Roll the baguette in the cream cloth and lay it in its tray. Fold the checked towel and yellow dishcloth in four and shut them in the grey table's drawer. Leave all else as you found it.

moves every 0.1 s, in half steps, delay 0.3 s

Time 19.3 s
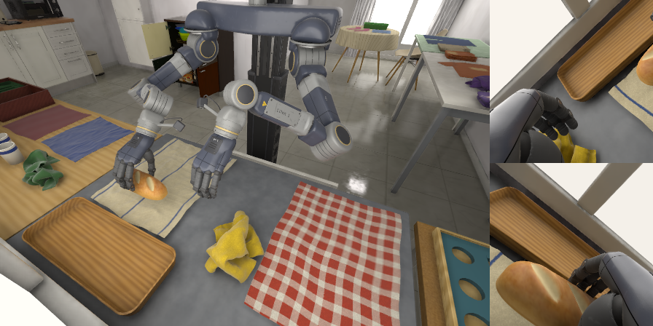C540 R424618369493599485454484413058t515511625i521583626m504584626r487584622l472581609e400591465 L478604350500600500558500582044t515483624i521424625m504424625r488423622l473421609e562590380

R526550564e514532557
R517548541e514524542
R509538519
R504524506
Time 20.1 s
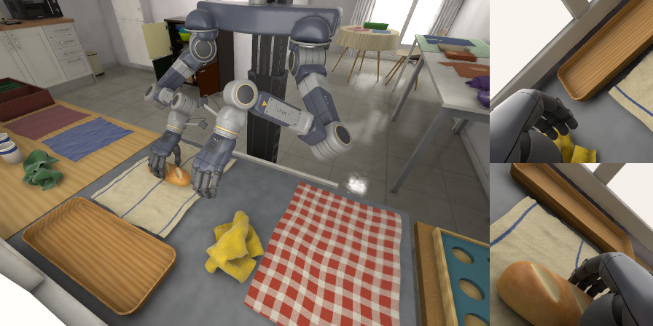C540 R434633394493599487454486412058t515511625i521583626m504584626r487584622l472581609e404603486 L478604350500600500558500582044t515483624i521424625m504424625r488423622l473421609e562590380

hold
hold
R502500501
hold
R502498501
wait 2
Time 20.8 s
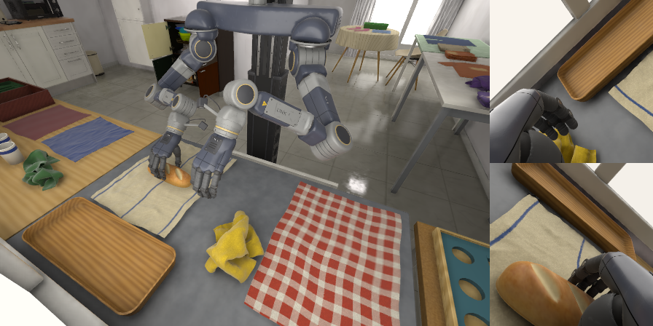C540 R434634394493599488454486412058t515511625i521583626m504584626r487584622l472581609e404603486 L478604350500600500558500582044t515483624i521424625m504424625r488423622l473421609e562590380

Rt500507500i500497500m500498500 L487506501500498500500
Rt500502500i500499500m500499500r500499500 L470514498500496500500
Rt500499500i500501500m500501500r500501500l500501500 L454522495500494500500
Rt500498500i500502500m500502500r500503500l500503500 L448524494500494500500
Rt500497500i500504500m500504500r500504500l500504500 L459520494500496500500
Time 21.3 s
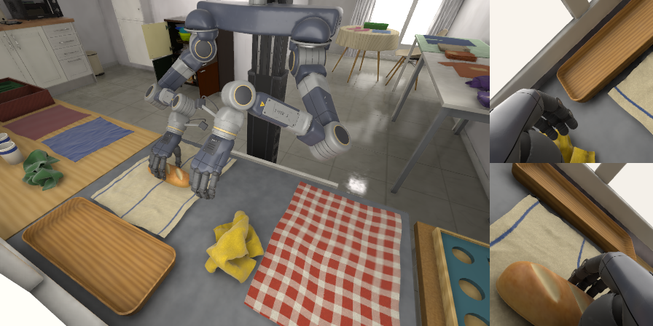C540 R435633394493599488454486412058t515511625i521583626m504584626r487584622l472581609e404603486 L476605350500600500557500582044t515483624i521424625m504424625r488423622l473421609e561590379

R501494503t500496500i500505500m500505500r500505500l500505500 L475512497
R502482501t500493500i500507500m500506500r500507500l501509499 L491504500497498501500
R502470501r500505500
R504452502 L501498503500500500500
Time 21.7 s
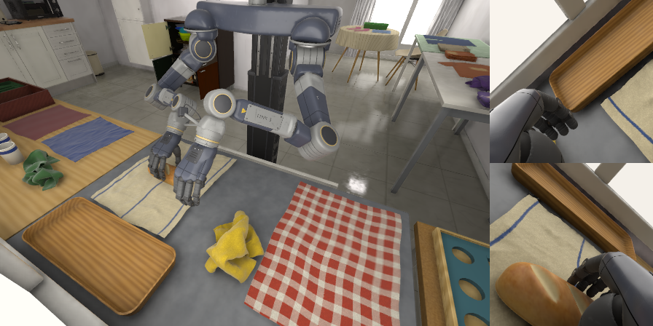C540 R434633394493599488454486412064t515508625i521586626m504587626r487587622l472584609e404603486 L466610348500600501554499584044t515483624i521424625m504424625r488423622l473421609e553589379

R502440501l500503499e485478471
R499444502 L502498501
R502458501
R504478502
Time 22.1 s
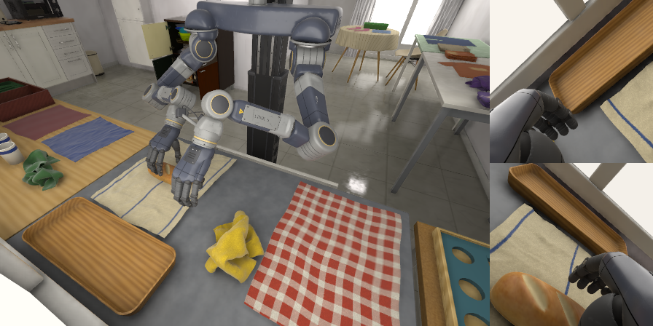C540 R435625394493599488454486412075t515502625i521592626m504592626r487592622l473592608e403602483 L465610348500600500553500585044t515483624i521424625m504424625r488423622l473421609e552589379

hold
R501498503
hold
R498500499t500502500i500497500m500496500r500496500l500496501 L499500502
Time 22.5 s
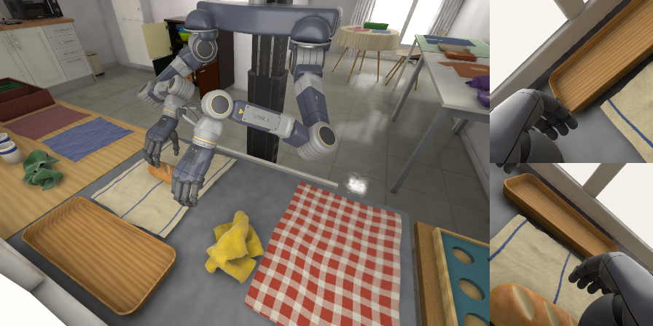C540 R435618394493599488454486412075t515502625i521592626m504592626r487592622l472594607e401599479 L466610348500600500553500585044t515483624i521424625m504424625r488423622l473421609e552589379

R488498497501500498500t500510500i500489500m500489500r500488500l500489502 L491504500
R474498490i500489500m500488500 L479508497500498500500e485492495
R449500481503500499500t500510500i500489500m500488500r500489500l500493500 L465516495500496500500
R427502471505500498500t500508500i500495500m500494500r500495500l500495500 L457520494
R412504467506500496500t500502500i500496500m500496500r500496500l500496500e481474509 L455524493500498500500
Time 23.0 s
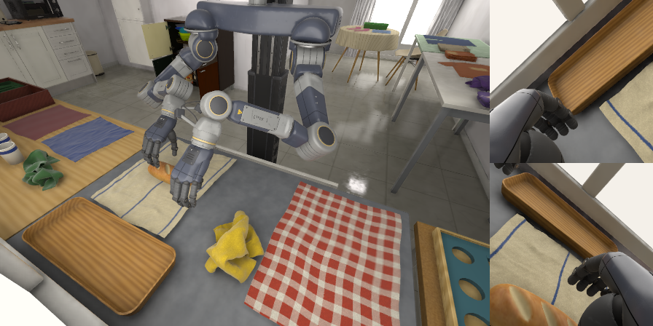C540 R433618394494599488454487412064t515507625i521585626m504585626r487585622l473587609e401598479 L464611348500600500553500585044t515483624i521424625m504424625r488423622l473421609e551589379

R406508464506500496500t500502500e480472506 L461526493499496502500
R405512463506500496500m500499499r500499500e485476500 L465528495499496502500
R407518462505500498500t500507499i500495499m500498499e490482493 L469532495
R409528463505500498500t500502500i500498500m500500499e493484486 L474540495498496499500
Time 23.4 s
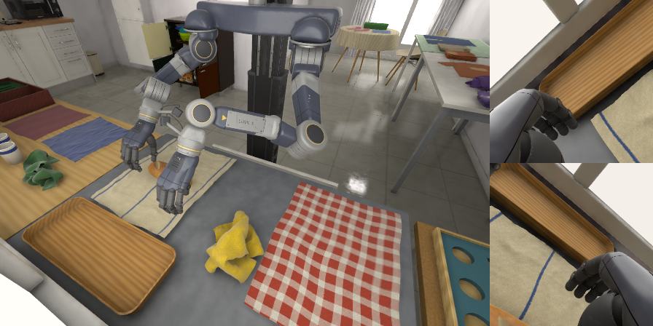C540 R416619387496600493454491412048t515515625i521578626m504577626r487577622l472580609e397595482 L455615346501600501551499586044t515483624i521424625m504424625r488423622l473421609e544588378

R415538466505502498500i500501500m500501500e495488482 L476548496
R427548471503502497500i500502500 L479556497499496502500
R445558477503500497500 L485560500
R468556488 L491554500499498502500
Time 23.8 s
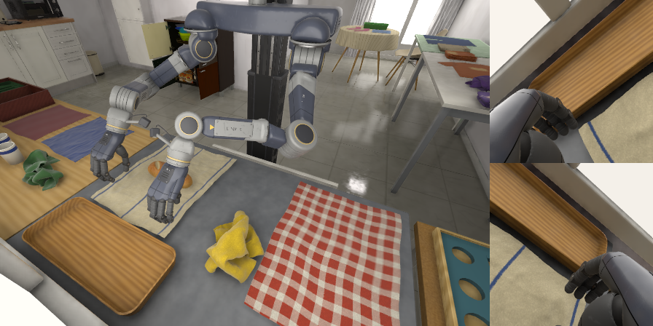C540 R395624379499600498453497412042t516518624i521574625m504575625r487577622l472579609e395590481 L448624345501600500549499587044t515483624i521424625m504424625r488423622l473421609e538588380

R487546494 L497544501
R496530498 L502528501
R502514501 L502514501
R502512501
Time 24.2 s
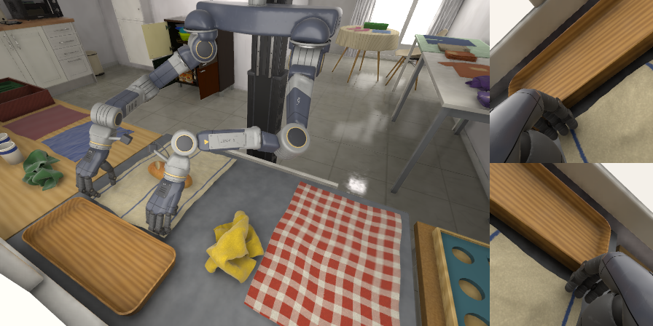C540 R384636375501600500453500412044t515517625i521576625m504576625r487577622l472579609e396591477 L444636344500600500547500588044t515483624i521424625m504424625r488423622l473421609e535592383

R502512501502500501500t499501499
R502512501
Rm500500501
Rt500504500i500497501m500497501r500495500l500496500 Lt500496500i500503500m500503500r500504500l500503500
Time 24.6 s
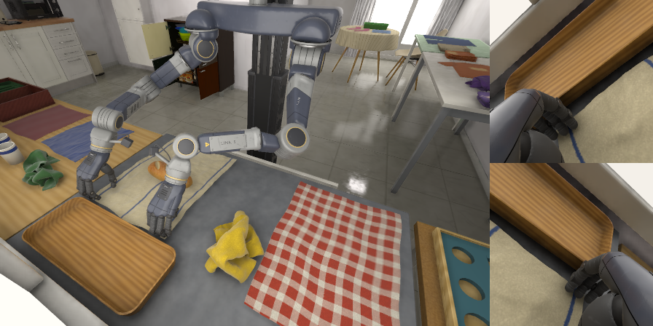C540 R384638375500600499453500412045t515517625i521576625m504576625r487577622l472579609e397592477 L444638344499600500547501588043t515483624i521424625m504424625r488423622l473421609e534594384

Ri500496501m500496501l500495500 Lt500495500i500504500m500504500r500505500l500504500
Rt500504500i500496500m500495500r500495500 Li500504500m500504500r500505500
Rt500504501i500494500m500495500r500494500l500495500 Li500504500m500504500r500505500l500504500
Rt500504500i500494500m500495500r500494500l500495500 L504512502501498498500t501495500i500504500m500504500r500505500l500504500
Ri500495500m500495500r500494500l500495500 Li500504500m500504500r500505500l500504500
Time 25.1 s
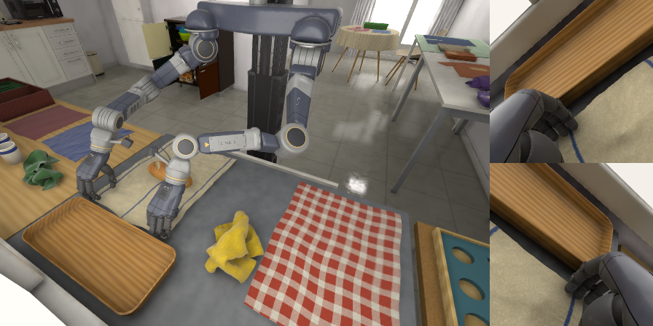C540 R384638374500600499453499412041t515518624i521574626m504574625r487573622l472576609e397592477 L444638344499600500547501588041t515482624i521426625m504427625r488426622l473423609e534594384

Rt500505500i500494500m500495500r500494500l500495500 Lt501500500i500504500m500504500r500505500l500504500
Rt500505500i500494500m500495500r500494500l500495500 Li500504500m500504500r500505500l500505500
Ri500495500m500495500r500494500l500495500 Li500504500m500504500r500505500l500505500
Rt500506500i500494500m500495500r500494500l500495500 Li500504500m500504500r500505500l500505500
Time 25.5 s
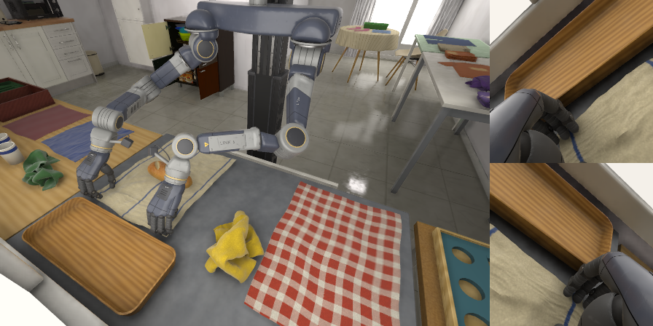C540 R384637375500600499453499412032t515521624i521568626m504568625r487566622l472570609e397592477 L444638344499600500547500588034t514480624i521430625m504431625r488432622l473428609e534593384

Rt500506500i500494500m500495500r500494500l500495500 Li500504500m500504500r500505500l500506500
Rt500506500i500494500m500495500r500494500l500495500 Li500504500m500504500r500505500l500506500
Rt499507500i500494500m500495500r500494500l500495500 L504512502m500504500r500505500l500506500
Rt500508500i500495500m500495500r500494500l500494500 Li500503500m500504500r500505500l500506500
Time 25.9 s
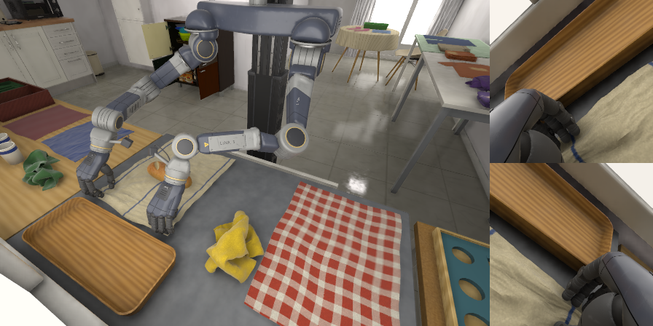C540 R384637374500600499453499412024t515523625i521562626m504562625r487559622l472564609e396592477 L444638344499600500547501588031t515481624i521435625m504436625r488438622l472434610e534593384

Rt500508499i500494500m500495500r500494499l500494500 Li500503500m500504500r500505500l500506500
Rt500509499i500494499m500495500r500495499l501494500 Lm500504500r500505500l500506500
Rt500509499i500494499m500495500l501494500 Li500503501m500504501r500506500l500506500
Rt500503500i500495499m500495500l500495500 Li500503501m500504501r500506500l501506500
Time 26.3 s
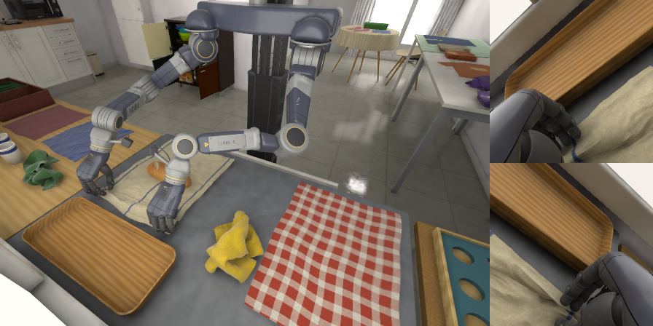C540 R384637375500600500453500412012t515528625i521555626m504556625r487552622l472558609e396592477 L444638344499600500547500588026t515481624i521439625m504440625r488444622l472441610e534593384

Rm500495500 Li500503500m500504500
R501514503t500511497i500496499m500498499 Li500505500m500505500
Rt501519494i499493497m500497498 Li500504500m500504500
Rt502525491i499490496m500496497 Li500504500m500504500
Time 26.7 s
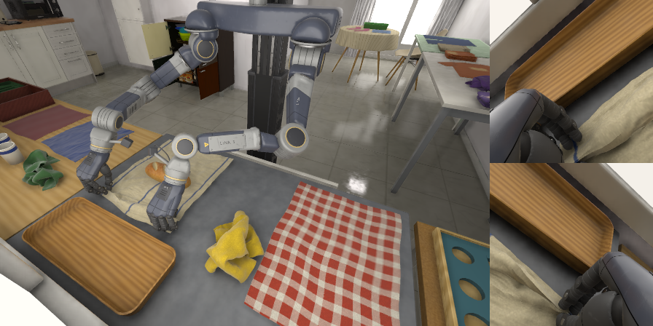C540 R384637375500600500453500412001t515533625i521549625m504550625r487547621l472551610e396592477 L444638344499600500547501588022t515481624i521443625m504445625r488451622l472449610e534593384

Rt502525491i499490495 Li501504500m500504500
Ri499490496
Li500503499
Rm501496498 Lt500486499
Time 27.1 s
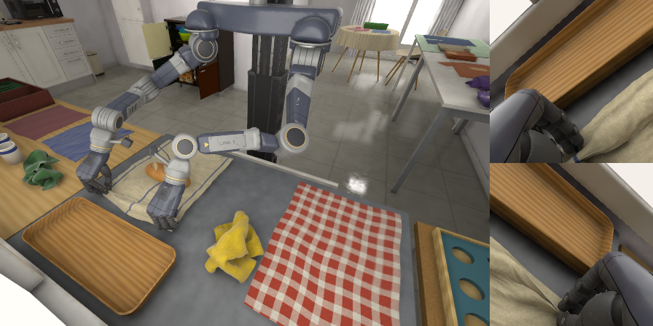C540 R384637374500600500453500412000t515535625i521547625m504548624r487547621l472549609e396592476 L444638344499600500547501588015t515481624i520449625m504451625r488453622l473451610e534593384

Lt501479497i499505498m500502499
Lt502474494i499507497m500503498
Lt502479494i499509497m500504498
Li499509496
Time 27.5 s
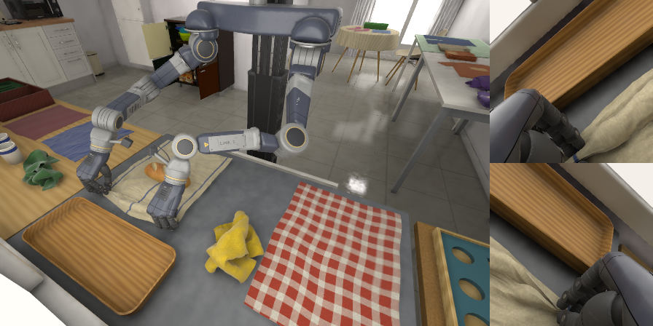C540 R384638375500600499453500412000t516537625i523548625m504547624r487547621l472549609e396592477 L444638344500600500547500588010t515479624i521454624m504454624r488453622l473451610e534593384

Lt502483495
Lt502481495i499509496
Lt502481494
hold
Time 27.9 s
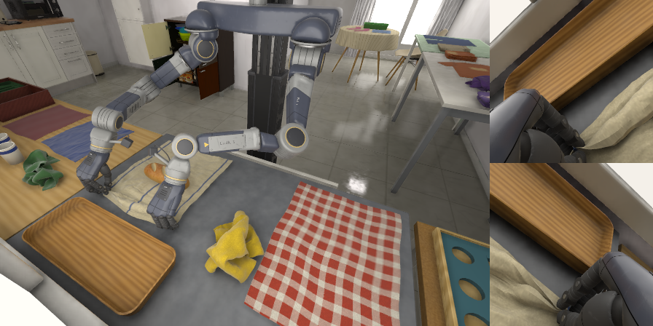C540 R384638374500600499453500412000t516537625i523548625m504547624r487547621l472549609e396592477 L444638344500600500547500588000t515468623i520455624m504455624r488453622l473451610e534593384

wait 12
R502510505 L506508501e505496498
R507504510 L508500506
R511492518 L509490513
R518476528 L514474522
R522460534e488492526 L516458532
